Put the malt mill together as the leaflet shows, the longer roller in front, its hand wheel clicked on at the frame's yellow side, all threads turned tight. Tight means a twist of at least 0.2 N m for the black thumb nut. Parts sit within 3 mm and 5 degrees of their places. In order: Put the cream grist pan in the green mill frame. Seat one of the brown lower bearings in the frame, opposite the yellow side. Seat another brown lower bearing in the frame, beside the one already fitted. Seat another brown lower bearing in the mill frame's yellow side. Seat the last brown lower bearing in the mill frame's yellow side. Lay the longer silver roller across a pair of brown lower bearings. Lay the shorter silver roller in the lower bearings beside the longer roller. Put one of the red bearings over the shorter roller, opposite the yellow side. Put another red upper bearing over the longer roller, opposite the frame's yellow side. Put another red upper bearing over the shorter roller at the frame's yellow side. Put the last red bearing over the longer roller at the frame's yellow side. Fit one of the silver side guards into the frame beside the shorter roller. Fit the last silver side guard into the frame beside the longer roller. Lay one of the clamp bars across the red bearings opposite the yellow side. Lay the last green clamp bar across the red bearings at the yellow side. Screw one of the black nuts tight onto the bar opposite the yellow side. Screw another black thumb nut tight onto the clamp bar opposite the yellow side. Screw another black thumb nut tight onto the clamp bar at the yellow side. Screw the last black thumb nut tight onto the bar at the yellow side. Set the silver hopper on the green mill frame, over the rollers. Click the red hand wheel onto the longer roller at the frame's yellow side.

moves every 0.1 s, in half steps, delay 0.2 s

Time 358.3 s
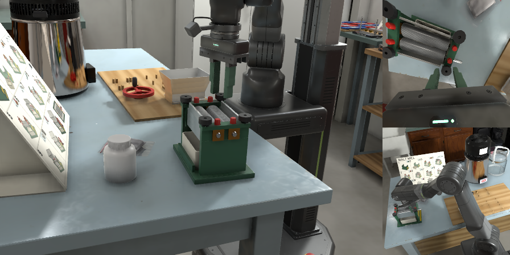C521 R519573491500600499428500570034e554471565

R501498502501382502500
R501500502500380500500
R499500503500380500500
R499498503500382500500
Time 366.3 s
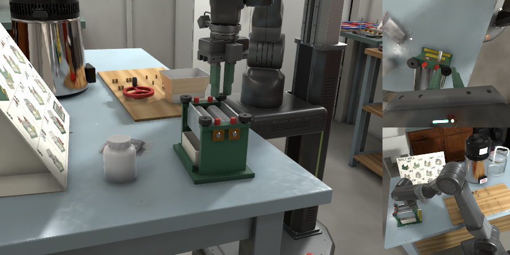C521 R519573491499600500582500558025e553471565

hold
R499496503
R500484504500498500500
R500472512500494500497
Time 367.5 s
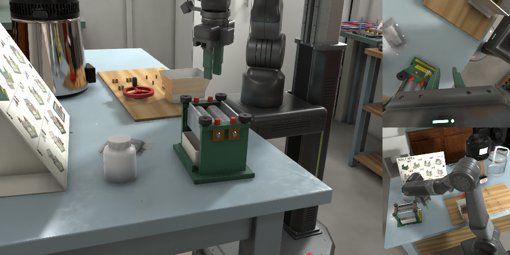C521 R514567515501599511554490584030e554465580

R478504609519442496500
R477506607518442495500
R476514605518444495500
R476522601516448496500
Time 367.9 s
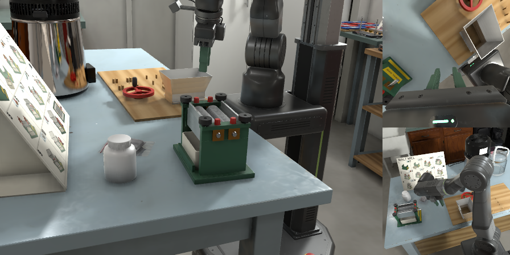C521 R510568538497597523514477596030e556463590

R478532583514456497500
R482540565511466499500
R487538542509478500500
R492528523504486500500
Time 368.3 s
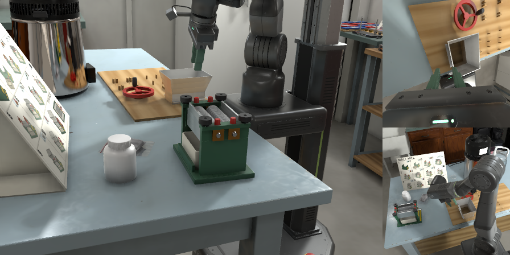C521 R505573559490594531476467591030e558462597

R496514509
R499504503
hold
hold
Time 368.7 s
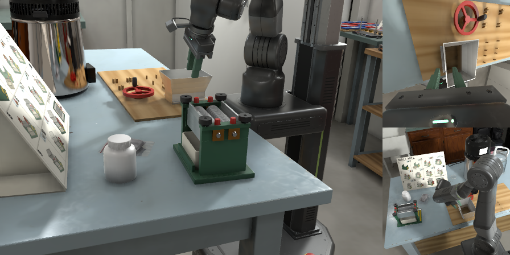C521 R503579565487593533465464587030e556462595

hold
hold
R500500500
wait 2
R499510503
R499520507502502499500
R497528511
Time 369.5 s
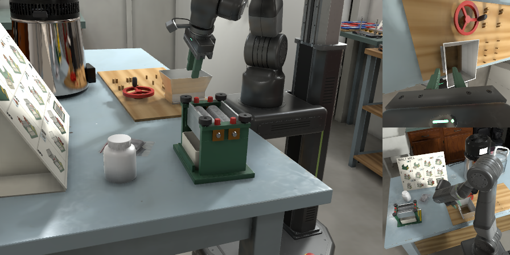C521 R503579565486593533465464587030e556462595

R495532512
R495528512
R498518508
R498510505
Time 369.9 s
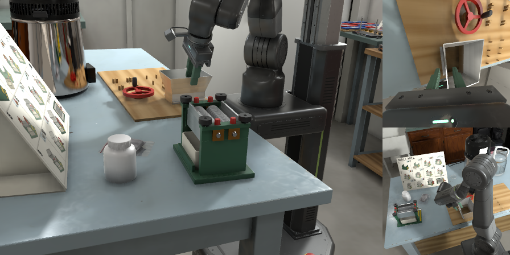C521 R502586567487593534466463587030e553463591

R499504503499500503470
hold
hold
hold
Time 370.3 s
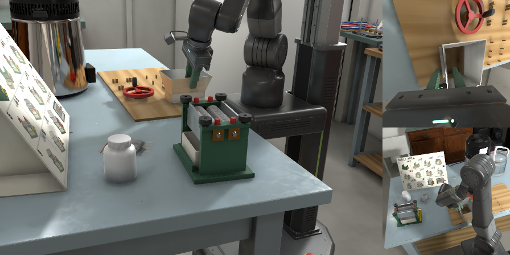C521 R502588568486593534466463587030e552463589

hold
hold
R500496500
R500484500500498500500
R501466497500494500500
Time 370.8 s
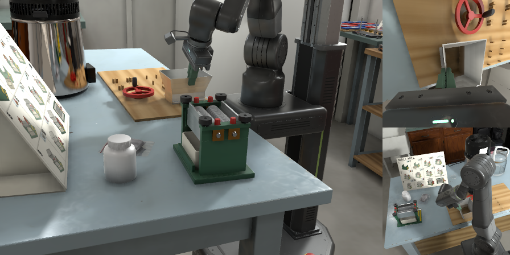C521 R502588568486593534466463587001e552463589

R503444485500484500500
R507428468500476500500
R514426447500470500500
R516432427502464499500
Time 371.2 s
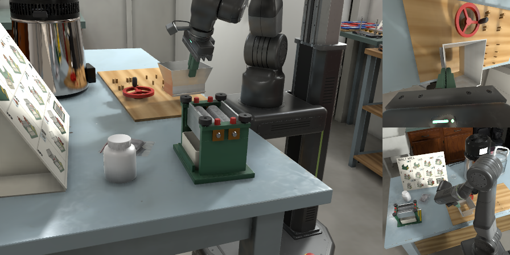C521 R502579565484593533459464584001e556462595

R520442413502460499500
R521452408500458500500
R522456405500458500500
R521458403500456500500
